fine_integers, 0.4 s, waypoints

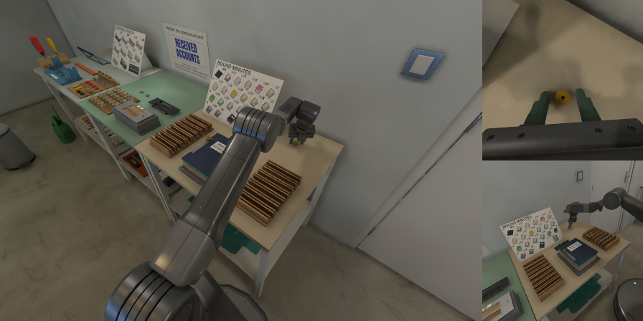R 265 -803 800, 23 -26 -94, -74 -67 0, 42. Base. Head -44 45. Camera -111 -61 1462, 51 -49 -71, -70 -72 0
26475,-80327,80029,27062,-12018,4855,4249,0,0,0,-7729,7869

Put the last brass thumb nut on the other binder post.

26600,-80410,79719,27071,-12030,4838,697,0,1,-1,-7721,7870
